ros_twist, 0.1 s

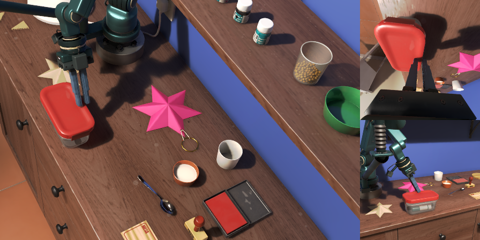R 207 -223 889, 45 -6 -89, 0 100 -6, 11. Camera 994 -581 1932, -46 42 -78, 53 84 13

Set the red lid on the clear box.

twist: {linear: {x: 0.000, y: -0.011, z: -0.009}, angular: {x: 0.00, y: -0.07, z: 0.00}}
gripper: {position: 0.006}
